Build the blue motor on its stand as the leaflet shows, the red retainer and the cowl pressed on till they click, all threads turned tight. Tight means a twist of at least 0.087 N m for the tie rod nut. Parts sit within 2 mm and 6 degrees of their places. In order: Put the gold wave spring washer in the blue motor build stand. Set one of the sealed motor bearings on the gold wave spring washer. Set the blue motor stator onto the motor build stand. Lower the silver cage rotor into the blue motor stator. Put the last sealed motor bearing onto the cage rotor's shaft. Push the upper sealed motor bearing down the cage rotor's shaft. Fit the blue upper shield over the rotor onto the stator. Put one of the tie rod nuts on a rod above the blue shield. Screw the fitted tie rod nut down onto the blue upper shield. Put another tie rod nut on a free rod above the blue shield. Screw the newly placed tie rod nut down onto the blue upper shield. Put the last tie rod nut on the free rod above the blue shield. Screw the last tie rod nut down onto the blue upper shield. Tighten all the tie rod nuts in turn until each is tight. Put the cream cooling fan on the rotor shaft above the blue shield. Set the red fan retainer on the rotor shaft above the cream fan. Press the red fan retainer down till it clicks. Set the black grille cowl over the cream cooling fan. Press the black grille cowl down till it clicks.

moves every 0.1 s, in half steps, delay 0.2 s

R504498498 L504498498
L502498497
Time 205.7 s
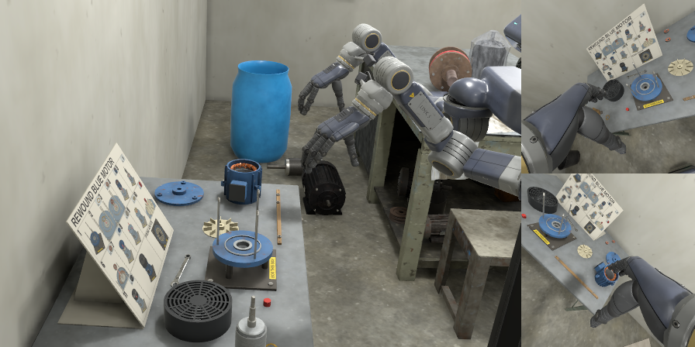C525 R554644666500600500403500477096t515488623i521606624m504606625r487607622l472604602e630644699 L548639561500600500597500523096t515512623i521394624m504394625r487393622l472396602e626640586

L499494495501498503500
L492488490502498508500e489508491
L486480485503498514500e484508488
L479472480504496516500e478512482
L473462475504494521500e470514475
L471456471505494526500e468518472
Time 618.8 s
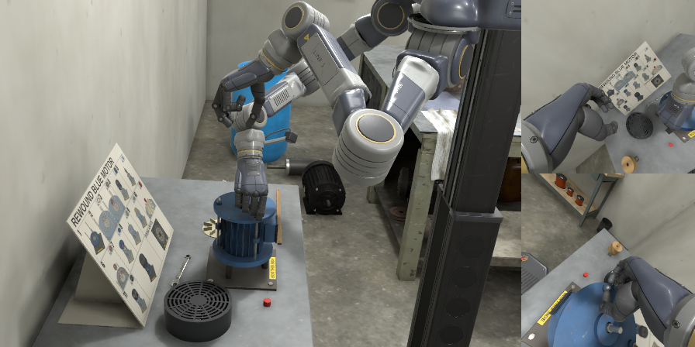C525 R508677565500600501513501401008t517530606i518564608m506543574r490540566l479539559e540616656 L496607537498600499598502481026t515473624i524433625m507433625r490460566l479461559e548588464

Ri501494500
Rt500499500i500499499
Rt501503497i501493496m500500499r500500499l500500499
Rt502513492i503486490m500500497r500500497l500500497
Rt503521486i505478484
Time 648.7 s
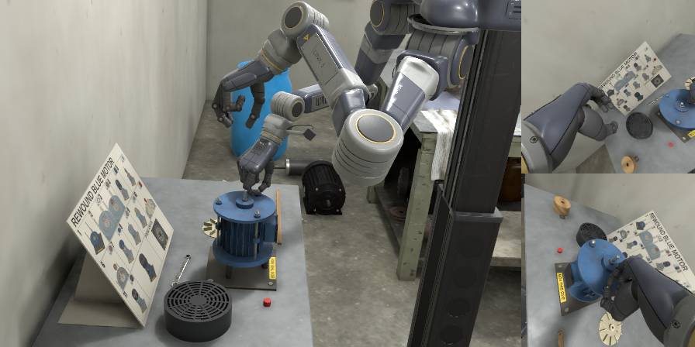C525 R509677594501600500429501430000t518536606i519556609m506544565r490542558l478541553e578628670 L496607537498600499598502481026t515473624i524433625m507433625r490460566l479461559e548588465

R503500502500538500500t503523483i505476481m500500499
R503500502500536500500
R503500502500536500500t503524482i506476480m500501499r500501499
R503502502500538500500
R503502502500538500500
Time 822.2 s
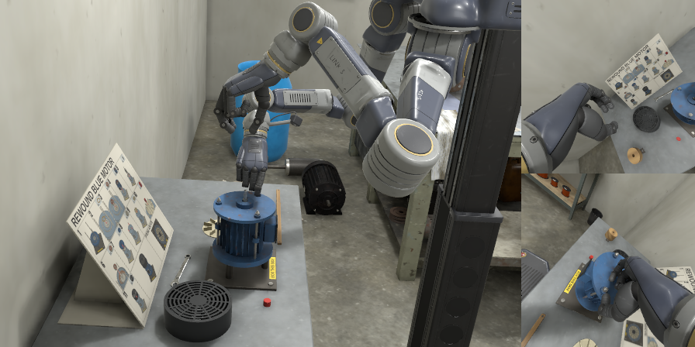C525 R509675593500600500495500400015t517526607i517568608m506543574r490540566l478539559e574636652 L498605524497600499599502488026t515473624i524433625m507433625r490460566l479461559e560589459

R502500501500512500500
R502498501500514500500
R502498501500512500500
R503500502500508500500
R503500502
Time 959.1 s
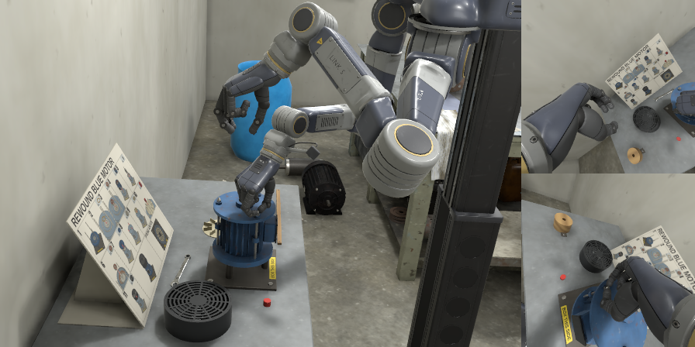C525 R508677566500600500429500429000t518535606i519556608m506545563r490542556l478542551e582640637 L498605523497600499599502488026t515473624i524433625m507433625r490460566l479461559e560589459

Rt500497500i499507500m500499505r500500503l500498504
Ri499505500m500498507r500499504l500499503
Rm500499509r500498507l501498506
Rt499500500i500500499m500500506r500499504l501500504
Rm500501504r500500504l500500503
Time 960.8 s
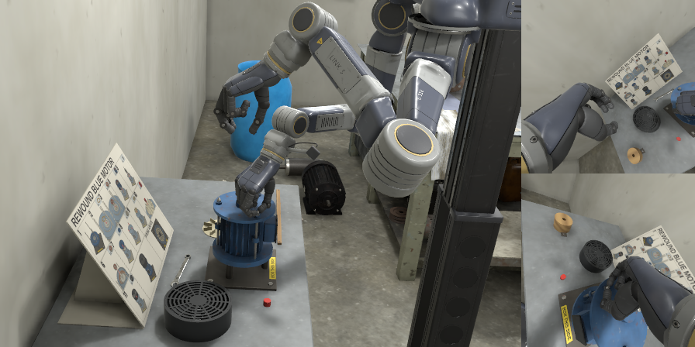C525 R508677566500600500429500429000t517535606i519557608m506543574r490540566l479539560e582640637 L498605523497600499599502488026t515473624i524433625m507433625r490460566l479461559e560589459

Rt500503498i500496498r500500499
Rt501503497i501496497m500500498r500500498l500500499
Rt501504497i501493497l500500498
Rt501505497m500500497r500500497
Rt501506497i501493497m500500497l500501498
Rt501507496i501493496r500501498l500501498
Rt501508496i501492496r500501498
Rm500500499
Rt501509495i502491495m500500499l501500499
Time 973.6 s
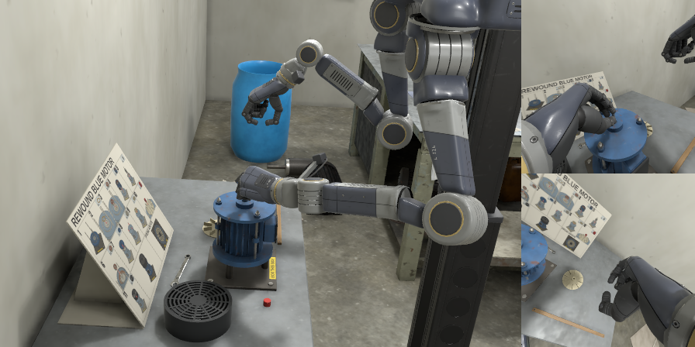C525 R510648639499600500400499505008t517530606i518563608m507543574r490540566l479539560e598640625 L505665574482571569586545475002t515462625i523445625m507444626r490460566l479461559e595628484

L503516502
L502514501
L501516498e503504511
L502514501
L502508501
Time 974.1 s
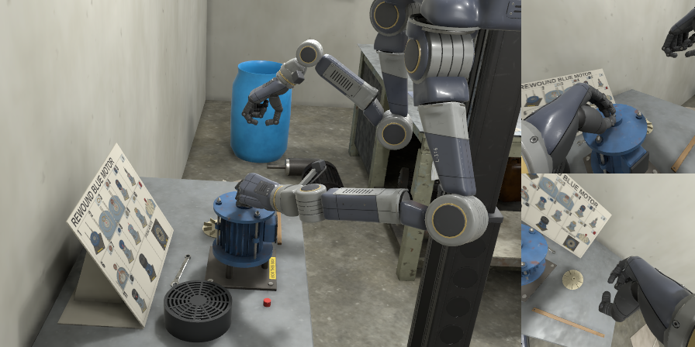C525 R510648639499600500400499505008t517530606i518563608m507543574r490540566l479539560e598640625 L505670575482571569585546475002t515462625i523445625m507444626r490460566l479461559e597630488

hold
hold
hold
L503504499
L503506499e497500498
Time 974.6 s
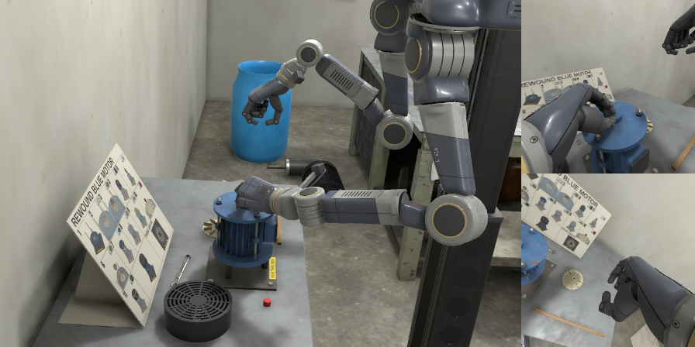C525 R510648639499600500400499505008t517530606i518563608m507543574r490540566l479539560e598640625 L505671575482571569585546475003t515462625i523445625m507444626r490460566l479461559e598631490

Le493500496
Lm499501499
hold
hold
hold
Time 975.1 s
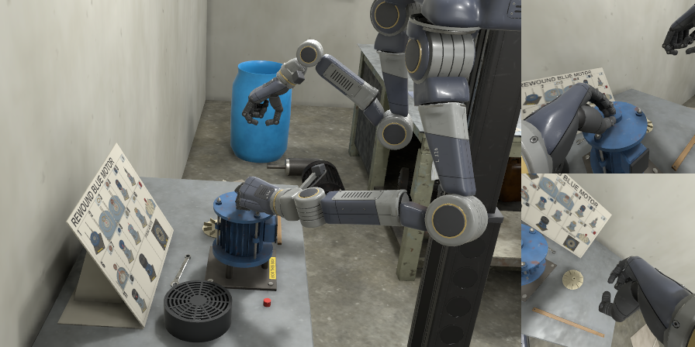C525 R510648639499600500400499505008t517530606i518563608m507543574r490540566l479539560e598640625 L505671575482570569585546475003t515462625i523445625m507443625r490460566l479461559e597631489

hold
L501508498m500502500
L501510498
L501512498m500503500
Lm499503500
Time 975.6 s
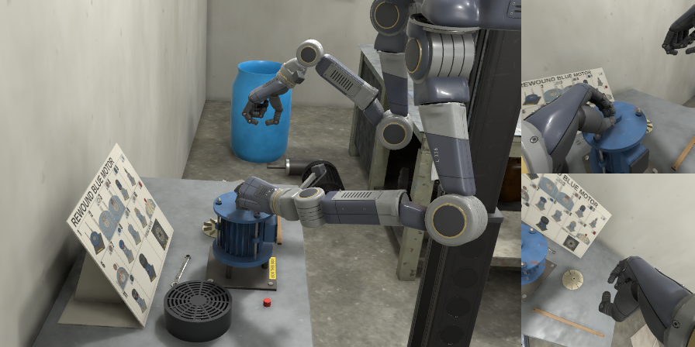C525 R510648639499600500400499505008t517530606i518563608m507543574r490540566l479539560e598640625 L505672575482570569585546475003t515462625i523445625m506443625r490460566l479461559e597631490

hold
Lm499504500
hold
hold
L501514498e491498495
L500518500e491498495
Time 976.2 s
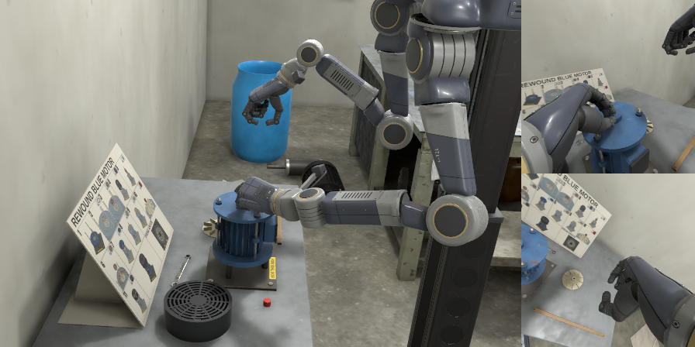C525 R510648639499600500400499505008t517530606i518563608m507543574r490540566l479539560e598640625 L505671575482570569585547475003t515462625i523445625m506444626r490460566l479461559e598631490

Le496500500
hold
Lm499504499
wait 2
L501520498
L501524498
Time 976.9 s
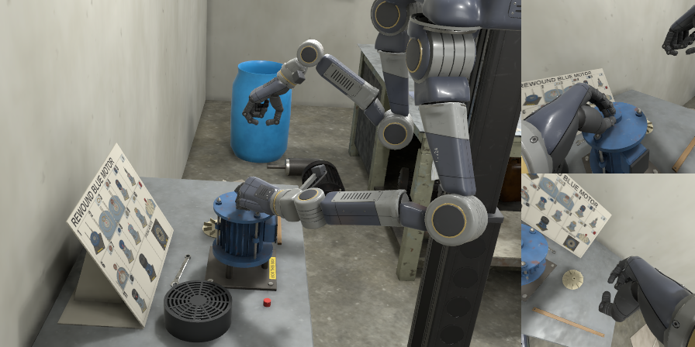C525 R510648639499600500400499505008t517530606i518563608m507543574r490540566l479539560e598640625 L505671575482570569585547476003t515462625i523445625m506444625r490460566l479461559e597631489

hold
Lm500505500
hold
Lm499506500
Lm499506500
L500526500e490500497
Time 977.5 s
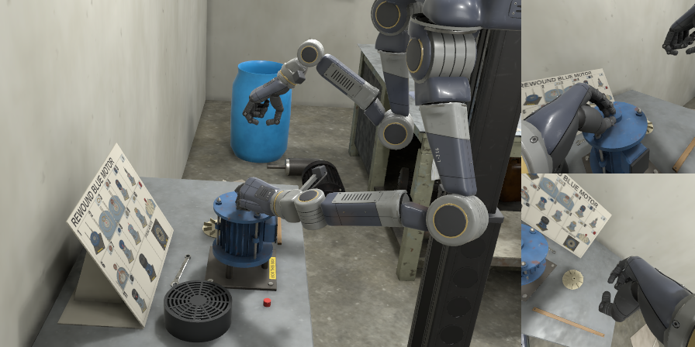C525 R510648639499600500400499505008t517530606i518563608m507543574r490540566l479539560e598640625 L505672575481569570585547476003t515462625i523445625m507443625r490460566l479461559e598631490

L500530500m499506499
hold
Lm498507499
hold
Lm498508499
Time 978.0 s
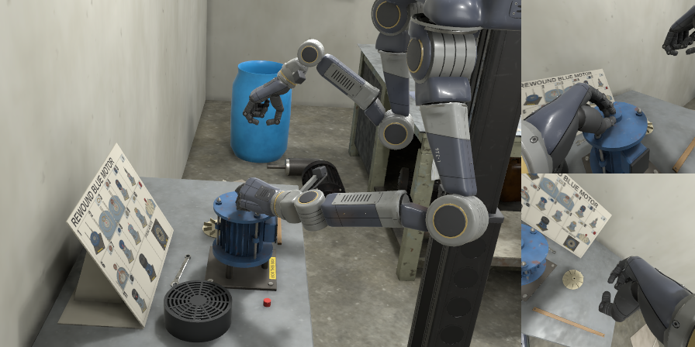C525 R510648638499600500400499505008t517530606i518563608m507543574r490540566l479539560e598640625 L505672574481569570585548476003t515462625i523445625m507443626r490460566l479461559e597631489

R497502498i500501500
R492510479500498500500
R486518457501494498500 Lm499508499
R484528437501490498500
R483536420500488500500 Lm499509498
R488542411498488499500
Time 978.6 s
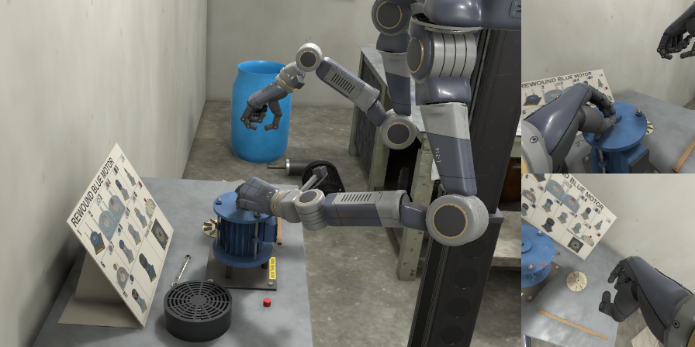C525 R509650632500600500400500502009t517530606i518564608m507543574r490540566l479539560e599639625 L505671575481569570584548476003t515462625i523445625m506443626r490460566l479461559e597631490

R493542410498488499500
R498546410500486500500
R501550412500484500500
R503550420500486500500 Lm499509498
R505548433500488500500e508498498
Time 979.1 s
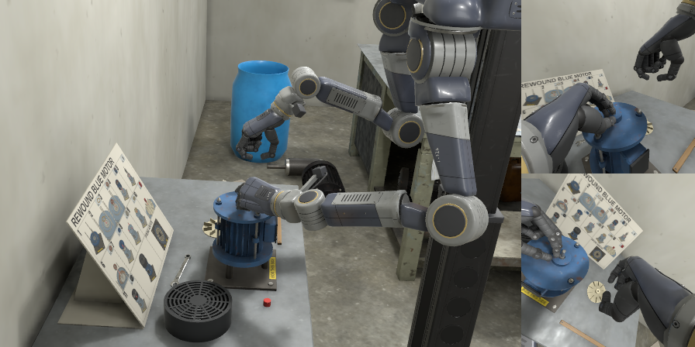C525 R507662607500600500401500489009t517530606i518564608m507543574r490540566l479539560e603639626 L505671575481569570584548476003t515462625i523445625m506443626r490460566l479461559e597631490

R503542455498492499500
R502532478497496501500
R500522493 Lm499510497
R497514501500500500500
R496506502
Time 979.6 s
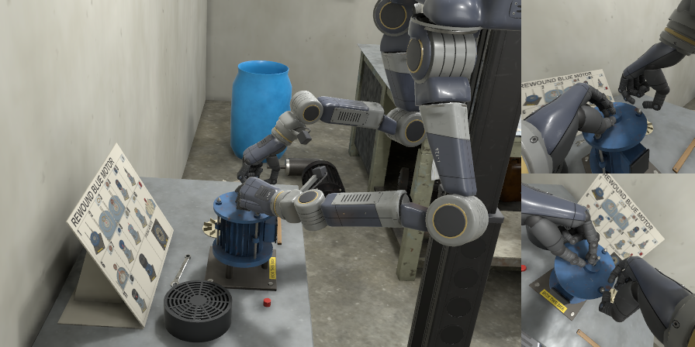C525 R509672594500600500402500481009t517530606i518564608m507543574r490540566l479539560e605638626 L505672575481569570584548476003t515462625i523445625m506443626r490460566l479461559e597631490

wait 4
R497502501
R495502501 Lm498510497
R495502501
hold
Lm499511497
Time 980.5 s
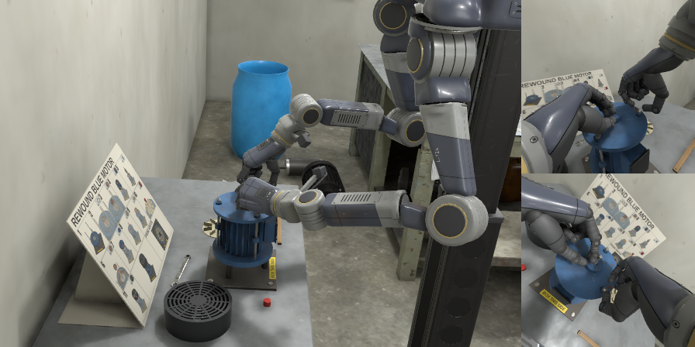C525 R508674594500600500402500481009t517530606i518564608m507543574r490540566l479539560e605638626 L505672575481569570584548476003t515462625i523445625m506444625r490460566l479461559e597631490

hold
R497502501500494500500i500499500
R497506501500480500500
R499510502500470500500
R500512500500468500500
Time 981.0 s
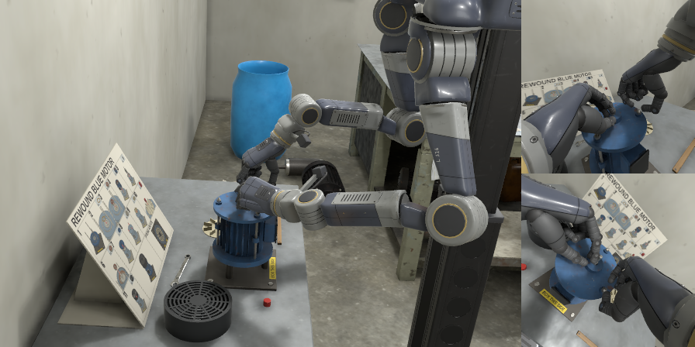C525 R508675594500600500403500477008t517530606i518564608m507543574r490540566l479539560e605638626 L505671575481569570584548476003t515462625i523445625m505444625r490460566l479461559e597631490

R500510500500472500500
hold
R499502502498496499500
Lm500511496
R499502502500500500500
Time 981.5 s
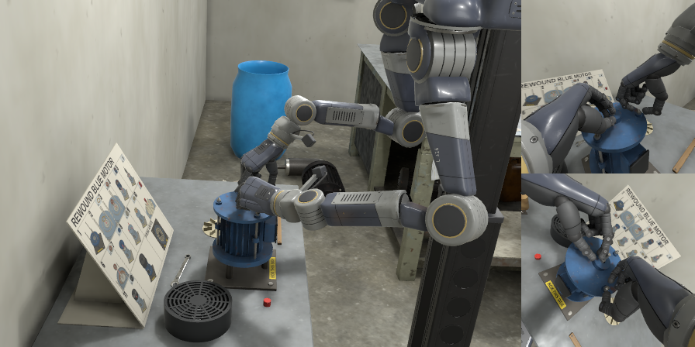C525 R509676593500600500410500457008t517530606i518564608m507543574r490540566l479539560e604639626 L505671575481569570584548476003t515462625i523445625m505444625r490460566l479461559e597631490

hold
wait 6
Rt500505500i500495500 Lm498511497
hold
Ri500495500
Ri501495500
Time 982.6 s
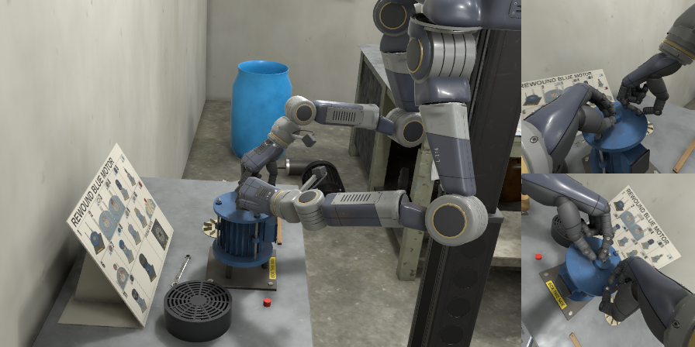C525 R509677594500600500410500456005t517532606i518561608m507543574r490540566l479539560e605639626 L505672575481569570584548476003t515462625i523445625m507444625r490460566l479461559e597631490

Rt500501500i501495500
Rt500501500i501495500
Rt500502500i500499499
Rt500500499i500497498
Rt501509494i502490493m500500498r500500498l500500498
Rt503516489i504483488m500500497r500500497
Rt503520487i505479485m500500497l500500497
Rm500500497r500500497
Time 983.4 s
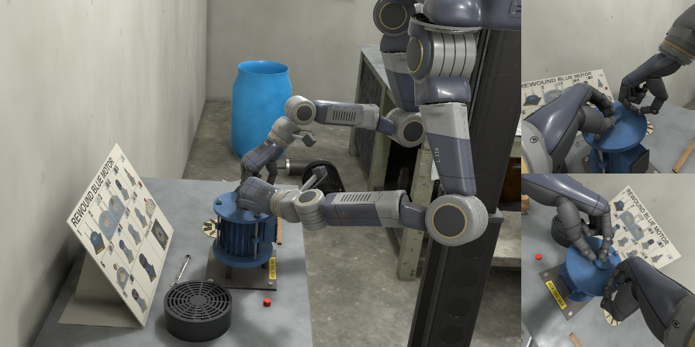C525 R509677594500600500410500456000t517535606i519556608m507543574r490540566l479539560e604639626 L505671575481569570584548476003t515462625i523445625m506444625r490460566l479461559e597631490

Rt503521486i505479484m500500497r500500497l501501498
Rm500500497r500500497l501501498
Rm500500497r500500497l501501498
Rm500500497r500500497l500500498
Lm499511496
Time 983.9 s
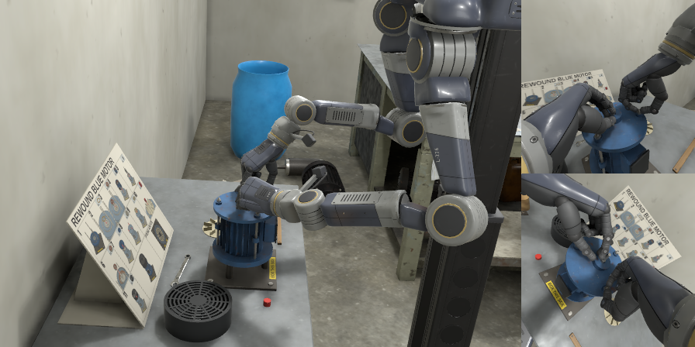C525 R509676593500600500410500456000t517536606i518556609m507543569r490540562l479540556e604639626 L505671575481569570584548476003t515462625i523445625m506444625r490460566l479461559e597631490

Rm500500497r500501497l500500498
hold
hold
Rm500501498r499501499l500501499
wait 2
Rr500502499l500501499
hold
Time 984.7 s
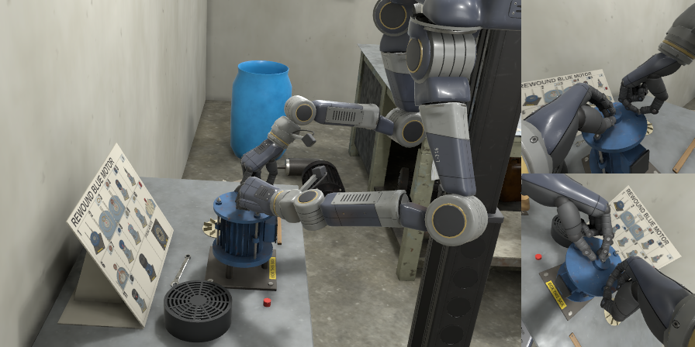C525 R509676593500600500410500456000t517536606i518556609m507544564r490541557l479541552e604639626 L505671575481569570584548476003t515462625i523445625m506444625r490460566l479461559e597631490

Lm500511497
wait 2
R499502502500504500500
R499502502500518500500
R499502502500530500500
R501502503500536500500 Lm497512496
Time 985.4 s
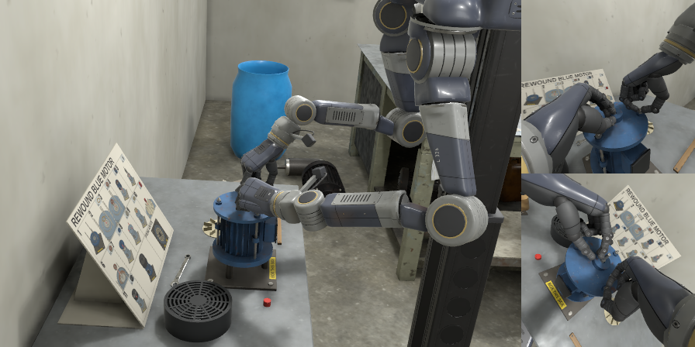C525 R509676594500600500410500457000t517536606i518556609m507545563r490543556l478542551e605639626 L505672574481569570585548476003t515462625i523445625m508444626r490460566l479461559e597631490

R501502503500538500500
R501502503498536499500
R501502503498536499500
R501502503500536500500
R501502503500536500500
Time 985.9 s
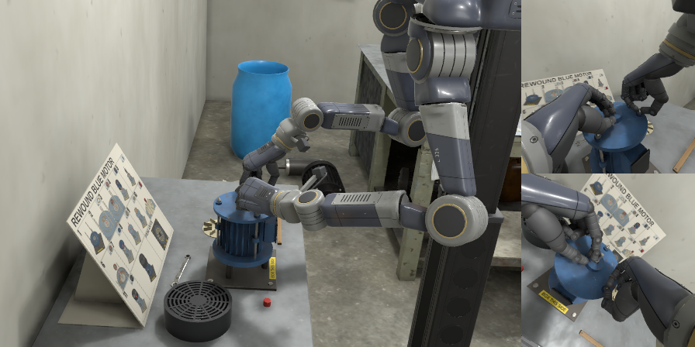C525 R509676593500600500401500488000t516536607i518556609m507545563r490543556l478542551e606638626 L505672574481569570585548476003t515462625i523445625m507444625r490460566l479461559e597631490

R501502503500538500500
R501502503501538498500
R502502501499536497500 Lm498512496
R502502501498536499500
R502502501500536500500
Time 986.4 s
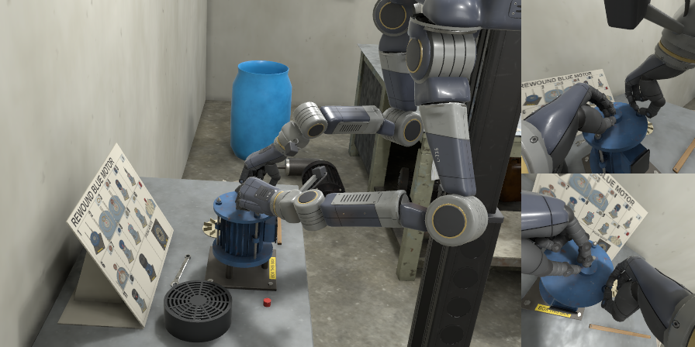C525 R509676594500600500402500522000t516536607i518556609m507545563r490543556l478542551e601639629 L505672575481569570584548476003t515462625i523445625m507444625r490460566l479461559e597631490

R502502501500532500500 Lm498511496
R502502501500518500500
hold
hold
Lm500510497
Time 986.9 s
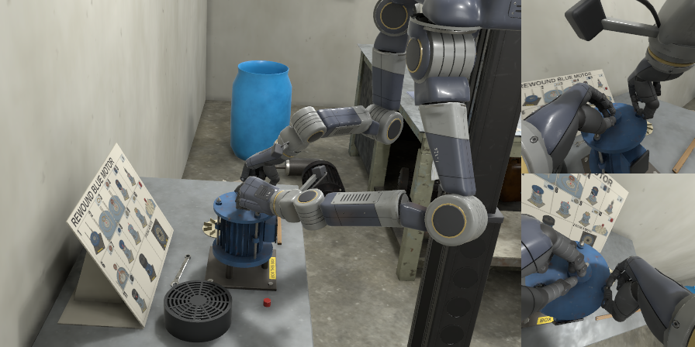C525 R509676594499600500412500548000t516536607i518556609m507545563r490543556l478542551e590640634 L505671575481569570584548476002t515462625i523445625m505445625r490460566l479461559e597631490

hold
hold
Lt500500499m500509497
hold
Lm500509498
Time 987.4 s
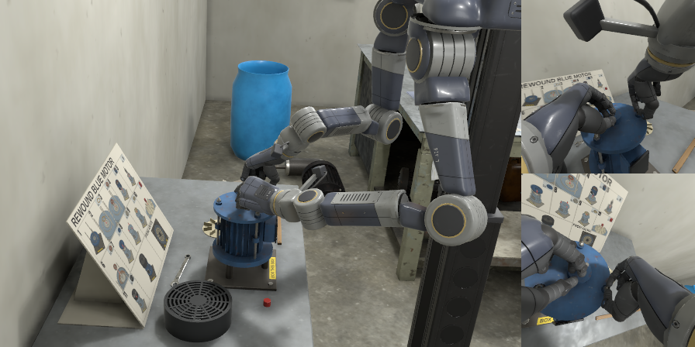C525 R509676594500600500413500549000t516536607i518556609m507545563r490543556l478542551e590640634 L505671575481569570584548476002t515462625i523445625m505445625r490460566l479461559e597631490

hold
hold
Lt500500501m500509498
hold
hold
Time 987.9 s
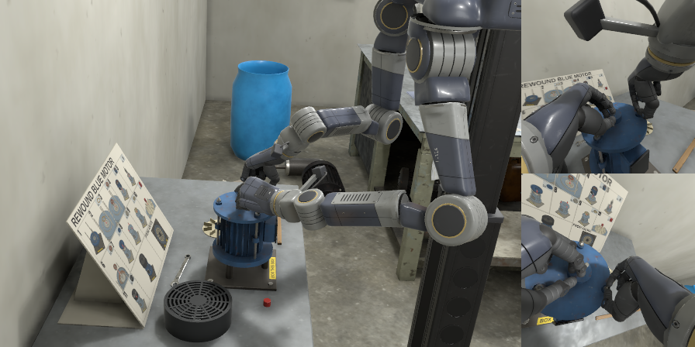C525 R509676594500600500413500549000t516536607i518556609m507545563r490543556l478542551e590640634 L505671575481569570584548476003t515462624i523445625m506444625r490460566l479461559e597631489

hold
hold
hold
hold
hold
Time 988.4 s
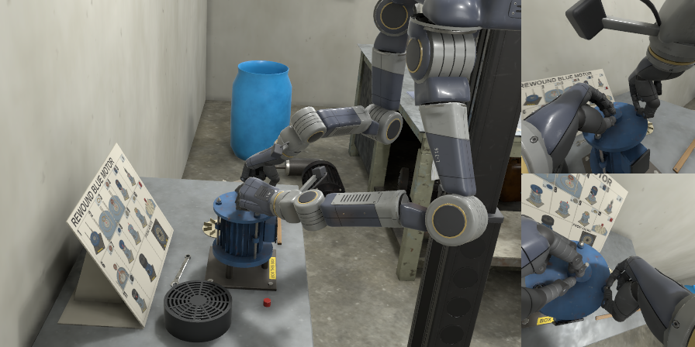C525 R509676594500600500413500549000t516536607i518556609m507545563r490543556l478542551e590640634 L505672574481569570585548476003t515462625i523445625m507444625r490460566l479461559e597631490

hold
hold
Lm498510497
hold
hold
